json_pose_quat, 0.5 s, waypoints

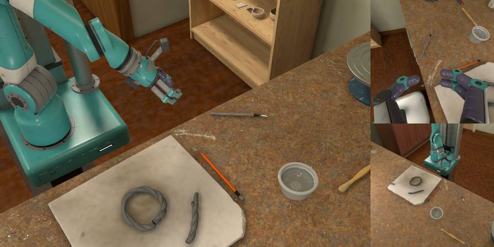R 317 275 134, 30 62 -72, 94 -30 14, 33, tips 0 -28 108, 10 19 109, -10 19 109. Camera 952 -73 791, -59 34 -73, 54 84 -4
{"arm": {"position": [0.317, 0.275, 0.134], "rotation": [0.165, -0.734, -0.568, -0.333], "gripper": 0.033, "thumb": [0.000, -0.028, 0.108], "index": [0.010, 0.019, 0.109], "middle": [-0.010, 0.019, 0.109]}}

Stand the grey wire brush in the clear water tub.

{"arm": {"position": [0.329, 0.340, 0.095], "rotation": [0.130, -0.712, -0.620, -0.303], "gripper": 0.022, "thumb": [0.000, -0.019, 0.108], "index": [0.010, 0.016, 0.108], "middle": [-0.010, 0.016, 0.108]}}
